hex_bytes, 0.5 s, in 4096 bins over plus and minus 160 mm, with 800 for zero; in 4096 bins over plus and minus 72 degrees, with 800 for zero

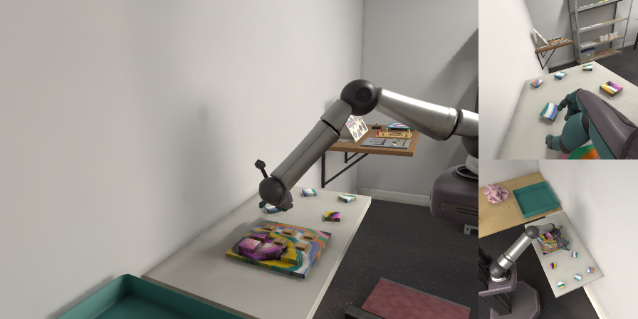R 81 463 1084, -41 65 64, 85 0 53, 34, tips 15 13 124, 15 80 125, 6 44 74, -10 41 65, -22 39 58. Camera 524, -2 26 96, 100 6 0

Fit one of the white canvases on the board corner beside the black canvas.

8859879BE76C7C7883A4F800800800800800800800800800800800800800800800
